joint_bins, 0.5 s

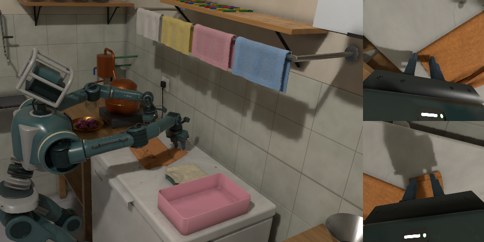R joints 99 13 -105 47 -76 62 4, 695 -98 29, 37 20 -91, 48 -88 1, 34. L joints 104 12 -116 45 -60 74 -21, 645 118 24, 11 -13 -98, -75 -66 0, 31. Torso joints 262. Base. Camera -292 -1583 927, 51 77 -39, 85 -52 8

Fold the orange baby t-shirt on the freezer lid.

121 117 130 107 131 129 117 71 122 123 128 119 128 127 125 65 128 128 128 128
